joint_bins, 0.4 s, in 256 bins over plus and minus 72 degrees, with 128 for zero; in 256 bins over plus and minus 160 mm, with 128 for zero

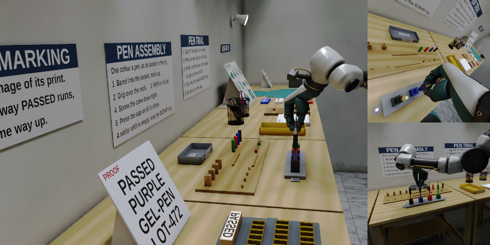R joints 31 -2 66 -39 -106 99, 494 -317 132, 0 0 -100, -27 -96 0, 2, tips 15 38 124, 23 55 125, 6 54 125, -10 43 56, -22 42 51. Torso joints 457. Base. Camera 1478 355 394, -62 -76 -20, -77 64 -5

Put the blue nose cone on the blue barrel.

111 129 155 130 152 79 21 127 120 130 129 135 129 127 132 128 128 128 128 128 128 128 128 128 128 128
